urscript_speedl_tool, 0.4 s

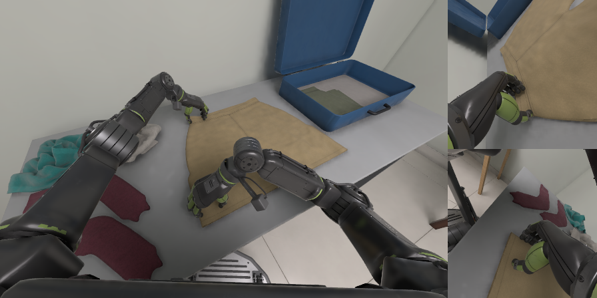R -39 485 175, -1 100 -1, -94 -1 -35, 50, tips 15 14 124, 21 79 125, 4 80 125, -12 80 122, -28 82 109. L -124 490 590, -4 100 8, -90 -1 -43, 50, tips 15 -15 124, 21 -79 125, 4 -79 125, -12 -80 122, -27 -82 109. Base. Head 1 50. Camera 1275, 0 77 64, 100 0 0

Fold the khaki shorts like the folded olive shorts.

speedl(in_tool([0.000, 0.000, 0.003, 0.00, 0.00, 0.00]), a=5) # right
rq_move(122) # right
set_thumb([0.000, 0.000, 0.000]) # right
set_index([0.000, 0.000, 0.000]) # right
set_middle([0.000, 0.000, 0.000]) # right
set_ring([0.000, 0.000, 0.000]) # right
set_little([0.000, 0.000, 0.000]) # right
speedl(in_tool([0.000, 0.000, 0.004, 0.00, 0.00, 0.00]), a=5) # left
rq_move(123) # left
set_thumb([0.000, 0.000, 0.000]) # left
set_index([0.000, 0.000, 0.000]) # left
set_middle([0.000, 0.000, 0.000]) # left
set_ring([0.000, 0.000, 0.000]) # left
set_little([0.000, 0.000, 0.000]) # left
set_base([0.000, 0.000, 0.000])
set_head([0.00, 0.00])
